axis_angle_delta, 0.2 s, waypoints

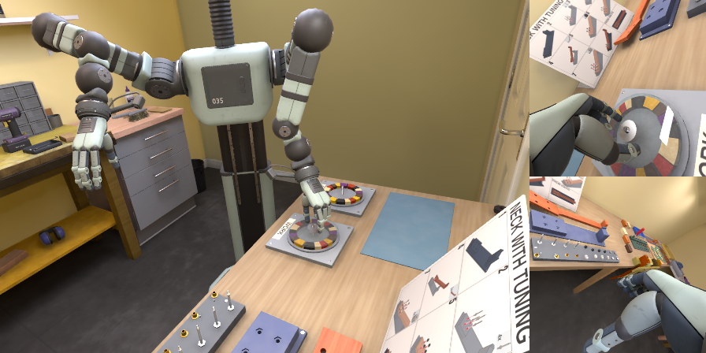R 519 -233 272, 0 0 -100, 100 0 0, 81, tips 13 -10 103, 18 89 104, 3 90 105, -11 90 102. L 434 206 44, 3 -6 -100, -89 -45 0, 26, tips 13 -13 105, 13 -66 105, 5 -37 62, -8 -34 55. Base. Camera 1124 117 526, -90 -3 -43, 1 100 -9

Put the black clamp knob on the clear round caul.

right position: 0.0 0.0 0.0; rotation: -0.97 -0.25 0.01 0.1
left position: -0.1 1.1 1.8; rotation: 0.11 0.05 0.99 2.5; gripper: 2.6; thumb: 0.0 0.0 0.0; index: 0.0 -0.1 0.0; middle: 0.0 0.0 0.0; ring: 0.0 0.0 0.0
base: 0.0 0.0 0.0
